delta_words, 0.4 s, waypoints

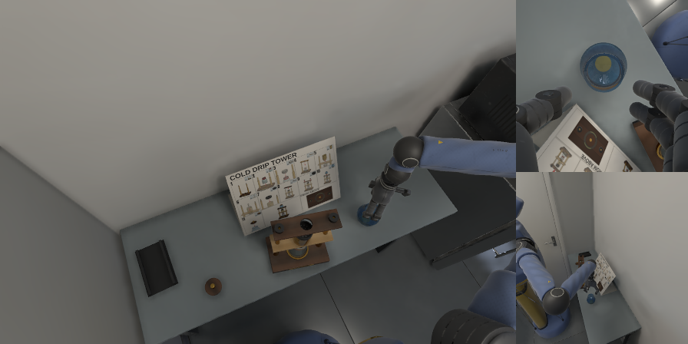R 421 1168 470, 0 100 0, -33 0 -94, 74, tips 0 -49 177, 15 47 178, -15 47 178. Base. Camera 1342, -1 89 46, 100 1 0

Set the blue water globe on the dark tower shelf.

R right 16 down 19 near 7 tipaway 0 open 1t500500500i500500500m500500500 B500500500
